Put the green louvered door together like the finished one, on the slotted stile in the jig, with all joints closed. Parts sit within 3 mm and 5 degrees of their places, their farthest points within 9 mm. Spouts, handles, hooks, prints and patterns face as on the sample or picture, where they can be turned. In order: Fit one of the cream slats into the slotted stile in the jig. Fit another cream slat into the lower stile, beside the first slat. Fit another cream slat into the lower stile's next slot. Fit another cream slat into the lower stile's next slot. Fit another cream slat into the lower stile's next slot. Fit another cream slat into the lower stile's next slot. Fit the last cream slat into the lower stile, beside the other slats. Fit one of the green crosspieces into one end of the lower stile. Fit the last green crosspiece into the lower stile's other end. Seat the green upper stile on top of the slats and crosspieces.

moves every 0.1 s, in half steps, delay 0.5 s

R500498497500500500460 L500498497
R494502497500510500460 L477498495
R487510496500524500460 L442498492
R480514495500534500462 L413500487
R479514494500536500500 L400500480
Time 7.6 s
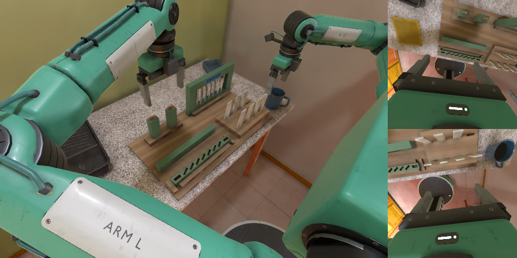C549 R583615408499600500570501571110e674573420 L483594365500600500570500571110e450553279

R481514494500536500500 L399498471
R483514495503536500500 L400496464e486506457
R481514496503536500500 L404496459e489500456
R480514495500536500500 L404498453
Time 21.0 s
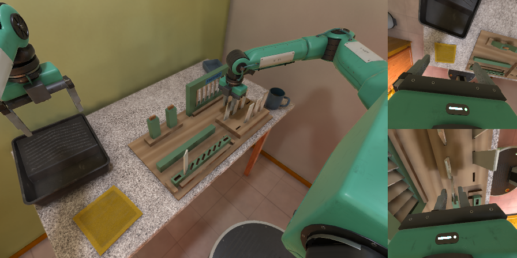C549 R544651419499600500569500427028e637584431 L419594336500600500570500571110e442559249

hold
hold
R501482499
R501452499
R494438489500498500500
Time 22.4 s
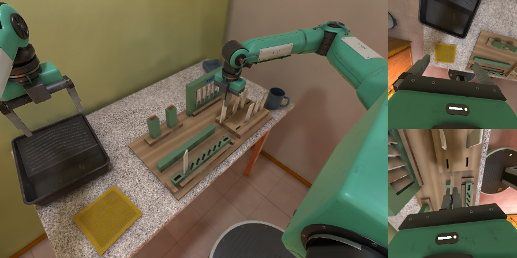C549 R536638406499600500577500436004e628578432 L419594336500600500570500571110e442559249

R449500408500478500500e404500470
R448500410500480500500e404496465
R449500414499486501500
R451500421499494501500
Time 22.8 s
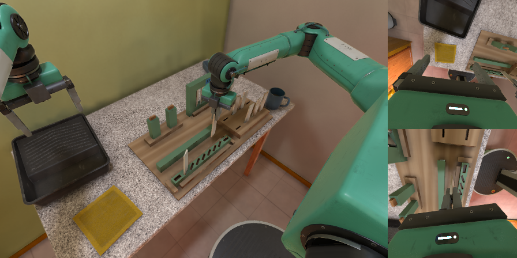C549 R526638388500600500586500449004e609579430 L419594336500600500570500571110e442559249

R461506436
R473512456
R487512476
R497506492
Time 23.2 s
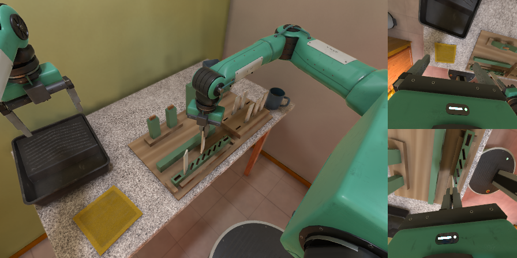C549 R512639365500600500594500465004e588579424 L419594336500600500570500571110e442560249

hold
hold
hold
hold
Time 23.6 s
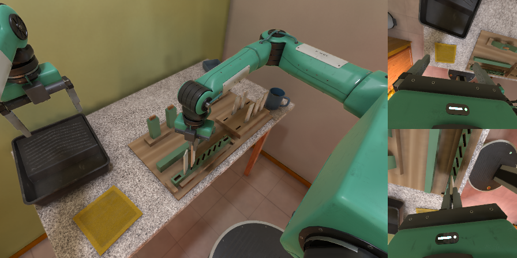C549 R504641352500600499594500467004e573580416 L419594336500600500570500571110e442560249

hold
R504498501
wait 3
R503502500
R501506501
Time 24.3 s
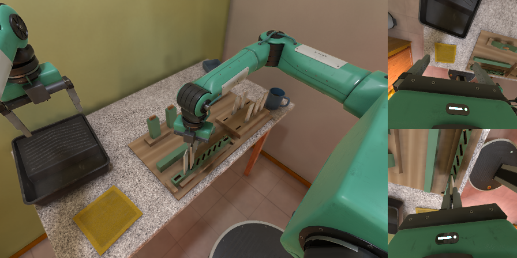C549 R504641352500600499594500467004e572581415 L419594336500600500570500571110e442560249

R501510501
R503512500
R503518500
R503522500
R503522500
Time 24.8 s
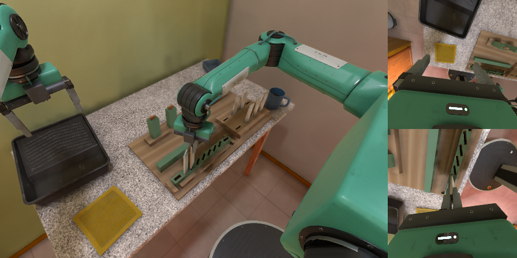C549 R504642352500600499594500467004e572581415 L419594336500600500570500571110e442560249

R504520501
R504516501
hold
hold
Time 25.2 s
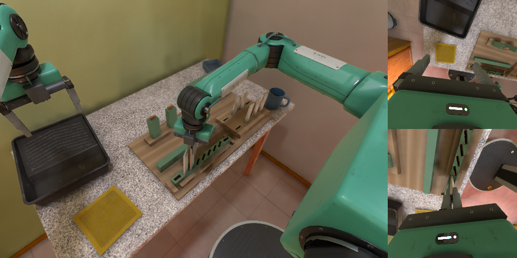C549 R504645352500600499594500467004e572583415 L419594336500600500570500571110e442560249

R504508501
R504502501500500500512
hold
R503500500
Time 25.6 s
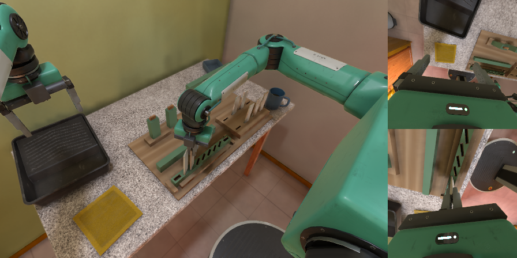C549 R504646352499600499594500467004e572584415 L419594336500600500570500571110e442560249

hold
R503490500
R503468500
R504444501500500500512
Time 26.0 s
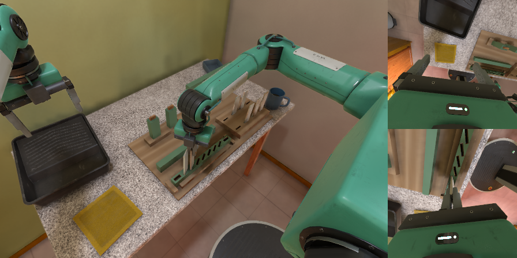C549 R504646352499600499594500467004e572584415 L419594336500600500570500571110e442560249

R514438511500502500500
R528444523500504500500
R548468545500510500500
R566490564500514500500
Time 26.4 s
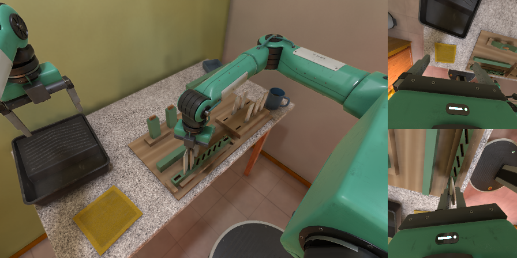C549 R504646352500600499594500467016e572584415 L419594336500600500570500571110e442560249

R576500574500516500500
R576504574500516500500
R576504571501516499500
R574504570501514499500e597498525
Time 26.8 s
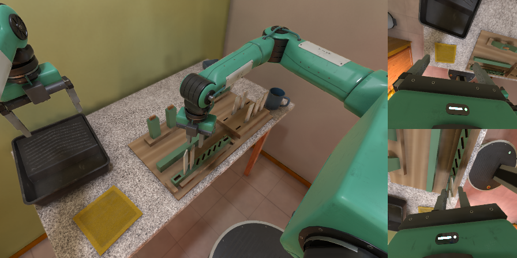C549 R507634354500600499594500465028e576577418 L419594336500600500570500571110e442560249

R573504571500514500500
R574504573500516500500
R576504571499516499500
R573502571500516500500
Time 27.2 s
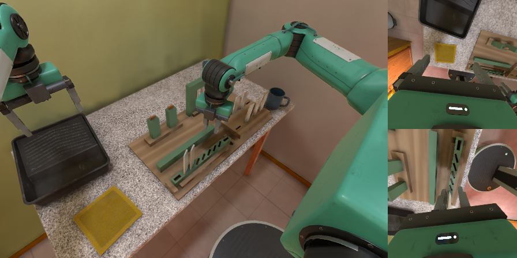C549 R522634370499600499589501455028e596578427 L419594336500600500570500571110e442560249

R572502570501516499500
R574504570501514499500
R573504571500514500500
R570506569500516500500
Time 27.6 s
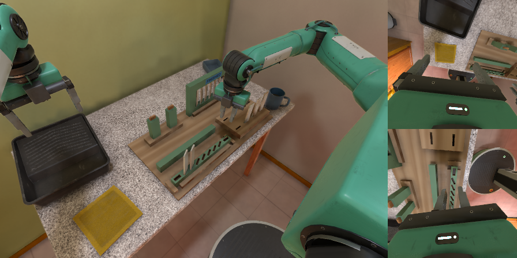C549 R538635386499600500583501444028e620578432 L419594336500600500570500571110e442559248

R557514556501514499500
R544528541501510499500e545502487
R525542523
R510550510
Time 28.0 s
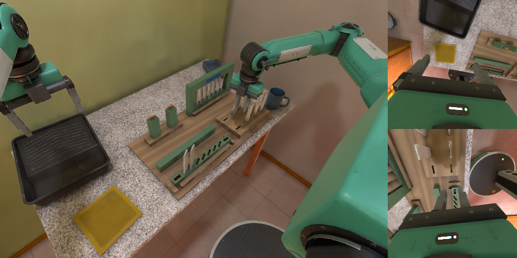C549 R554636402499600500576500435028e643579431 L419594336500600500570500571110e442559249

R504548501
R501540499
R500522497
hold
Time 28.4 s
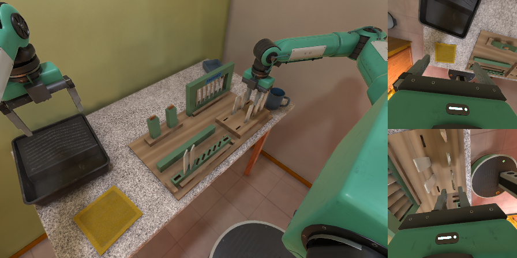C549 R567640415499600500569500428028e660580427 L419594336500600500570500571110e442559249

hold
hold
hold
hold
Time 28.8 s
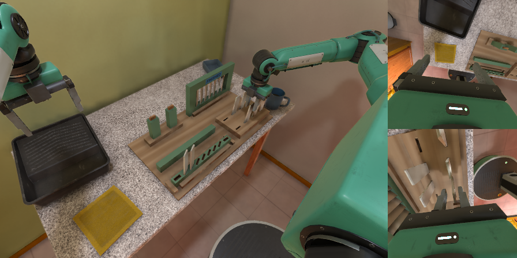C549 R569650417500600500569500428028e661583426 L419594336500600500570500571110e442560249

R500498497
hold
hold
hold
R501498499500500500472
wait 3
R501484499
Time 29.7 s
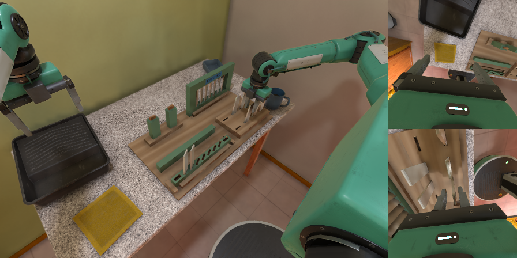C549 R568651416500600500569500428028e660583426 L419594336500600500570500571110e442560249

R501456499
R494440492
R482440478500496500500
R463458460500492500500e451484517
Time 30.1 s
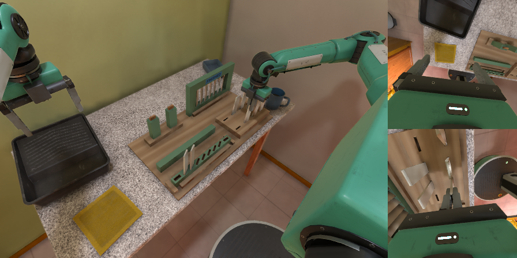C549 R568651416500600500569500428004e660583426 L419594336500600500570500571110e442560249

R444480442500486500500e426490521
R434494433500484500500e409498521
R431500430500484500500e401500517
R433500429500484500500
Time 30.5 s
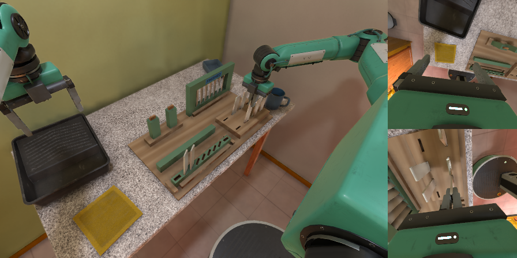C549 R568643416500600500569500427004e660581426 L419594336500600500570500571110e442560249

R433500429500484500500
R433500429499484501500
R433500429499484501500
R433500429501484501500e395500489
